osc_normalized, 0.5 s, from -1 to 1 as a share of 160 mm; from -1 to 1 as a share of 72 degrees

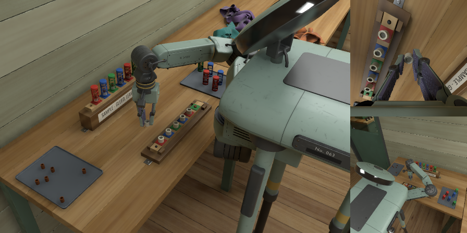R 564 -17 92, 0 0 -100, 91 42 0, 18. Base. Camera -26 730 882, 41 -65 -63, -84 -54 1

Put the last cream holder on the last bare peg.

[-0.218, -0.676, 0.039, 0.001, -0.001, -0.187, 0.79, 0.000, 0.000, 0.000]
